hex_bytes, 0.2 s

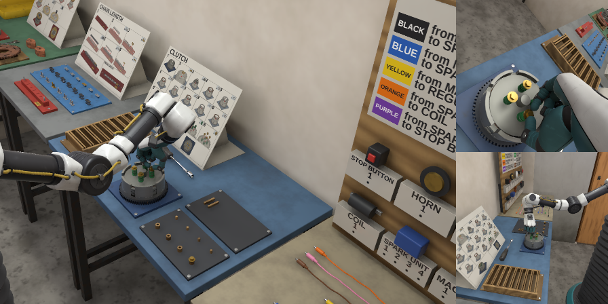R -168 898 1194, 6 100 -4, -85 7 51, 3, tips 18 33 106, 18 59 108, 7 44 74, -10 40 66, -21 39 59. Base. Camera 1852, 4 57 82, 100 -7 0

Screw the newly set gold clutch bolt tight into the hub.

8008067FF7FA8037ADFFF80C8557D88167B17D68007FF7EC8008007D88028017D8800800800
